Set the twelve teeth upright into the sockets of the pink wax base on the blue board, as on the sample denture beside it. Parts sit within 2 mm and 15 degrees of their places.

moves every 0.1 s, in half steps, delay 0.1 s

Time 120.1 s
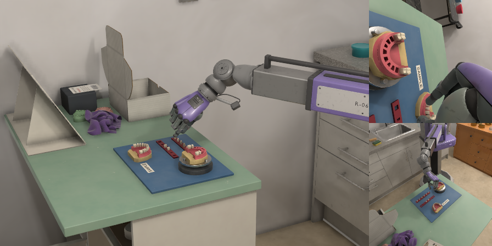C522 R492680686459584537434501425005t515531622i515565623m506536587r491531578l481532570e550637678

R477508530501538503500
R478512528503538503500
R476516526504538501500
R479516523504536501500
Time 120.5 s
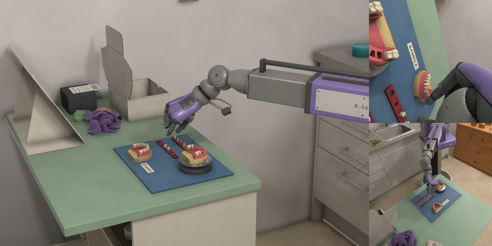C522 R487683692470583547416500445005t515531622i515565623m506536587r491531578l481532570e547639675

R483518519501532503500
R487524514501526503500
R492532510502520501500
R496532505502514501500
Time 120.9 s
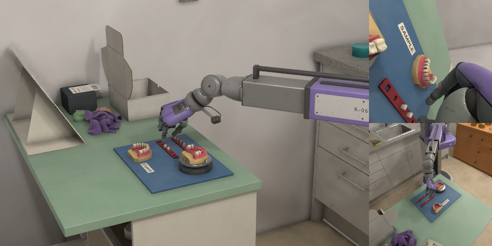C522 R484687696480582553407500464005t515531622i515565623m506536587r491531578l481532570e542643672

R499528502
R500520500
hold
hold
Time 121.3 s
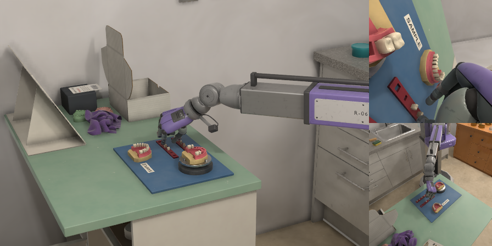C522 R484693697482582554405500468005t515531622i515565623m506536587r491531578l481532570e541648670

hold
R502506501
R500514500
R500516500
R500516500
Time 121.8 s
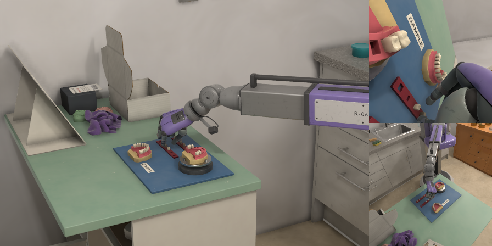C522 R483695697482582554405500468005t515531622i515565623m506536587r491531578l481532570e540650670

R503512499
R503508499
hold
hold
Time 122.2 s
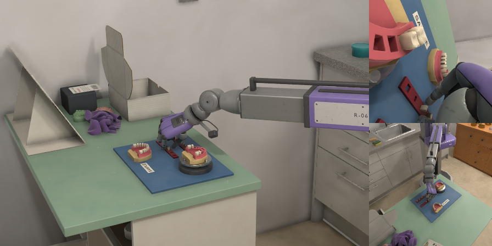C522 R484697697482582554405500468005t515531622i515565623m506536587r491531578l481532570e541652670

hold
Rt500504500i502496499
hold
Rt500504500i501496499
Rt500504500i501496499
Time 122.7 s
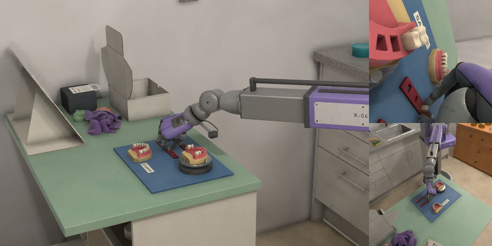C522 R484697697482582554405500468000t515534622i517561622m506536587r491531578l481532570e541652670

Rt500505500i501496499
Rt501505500i501496499
Rt501505500i501496499
Rt501506499i501496499
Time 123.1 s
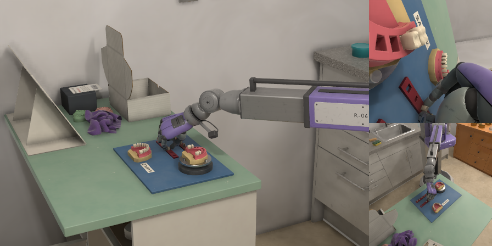C522 R484697697482582554405500468000t515537622i518559621m506536587r491531578l481532570e541652670

Rt501508498
Rt501508498
Rt500508498
Rt500508498
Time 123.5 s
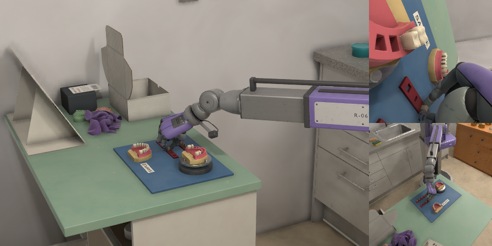C522 R484697697482582554405500468000t516539622i519559621m506537587r491531578l481532570e541652670

R500500500
hold
hold
R502498501
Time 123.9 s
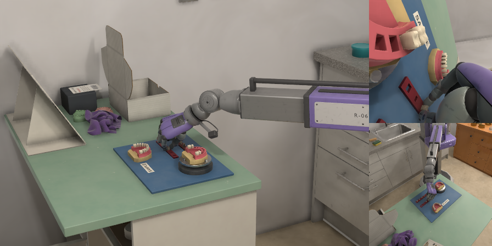C522 R484697697482582554405500468000t515539623i519559621m506537587r491531578l481532570e540652670

hold
R500496500
R500494500
hold
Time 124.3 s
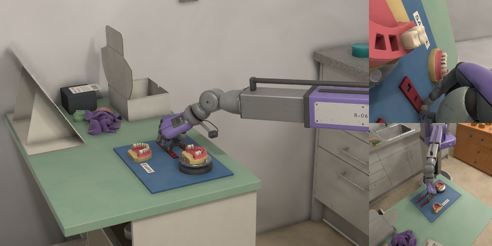C522 R484697697482582554405500468000t515540623i519559621m506537587r491531578l481532570e541652670

R503494499
hold
R501494498
R500494500
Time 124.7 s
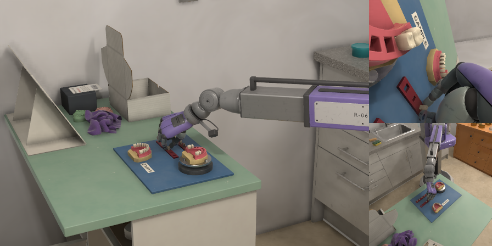C522 R484696697482582554405500468000t515540623i519559621m506537587r491531578l481532570e541651670

R502494501
R502492501
R503490499
R501486498
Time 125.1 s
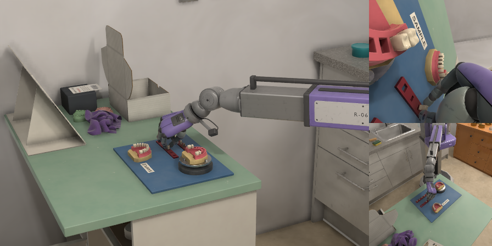C522 R484695697482582554405500468000t515540623i519559621m506537587r491531578l481532570e541650670

R500486500
R502490501
hold
hold
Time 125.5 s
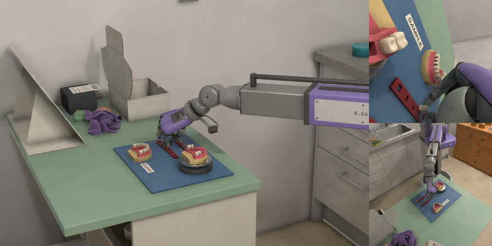C522 R484693697482582554405500468000t515540623i519559621m506537587r491531578l481532570e541649670

R500498500
hold
R500492500
R503480499
R505468498500496500500
R509458493500490500500
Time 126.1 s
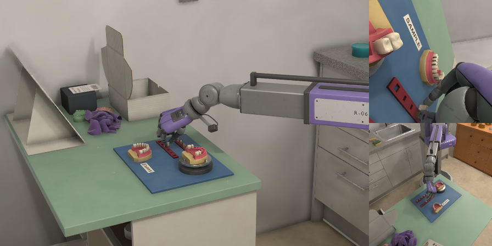C522 R483692697482582554405500468000t515540623i519559621m506537587r491531578l481532570e541647670

R513456488500484500500
R519460481500476500500
R526468475501470498500
R532474469501466498500
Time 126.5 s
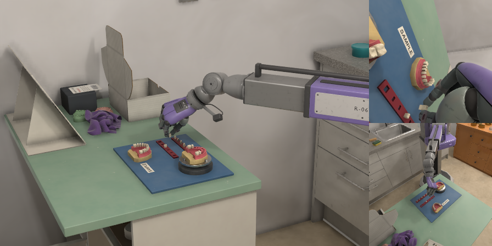C522 R486683694475582551410500456000t515540623i519559621m506537587r491531578l481532570e546639671

R536480464500464500500
R539484461500462500500
R540488459498460499500
R540492459499460497500
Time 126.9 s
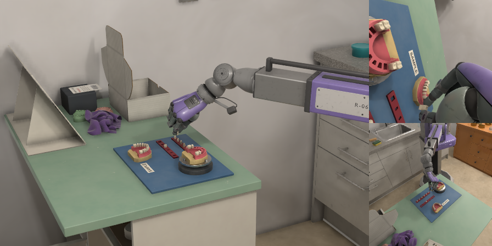C522 R493679686463582544425501434000t515540623i519559621m506537587r491531578l481532570e553636672

R537494460501462498500
R537496462501462498500
R533500467498464499500
R529502472498468499500
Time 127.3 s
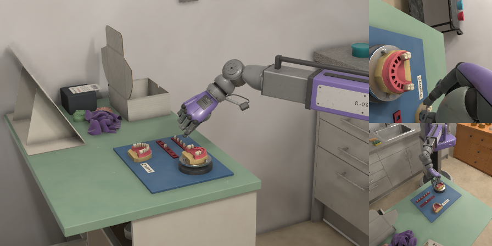C522 R499678678454582534443502418000t515540623i519559621m506537587r491531578l481532570e557635673

R522504478499472497500
R517506482501476498500
R510512489500484500500
R506520496500492500500
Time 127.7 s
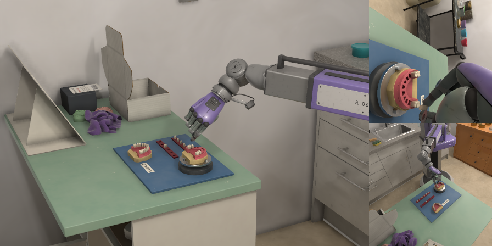C522 R504679673448582524461502408000t515540623i519559621m506537587r491531578l481532570e559636674

R503520499
hold
hold
hold
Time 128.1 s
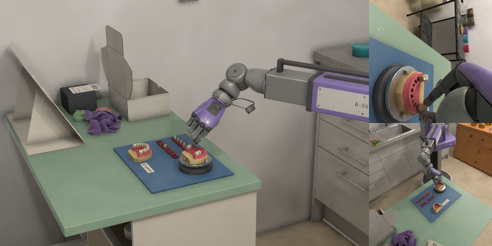C522 R504682672447582522464502407000t515540623i519559621m506537587r491531578l481532570e559639675

R500500500498500499500
R500502500499502497500
R502504501
R502504501500500500500
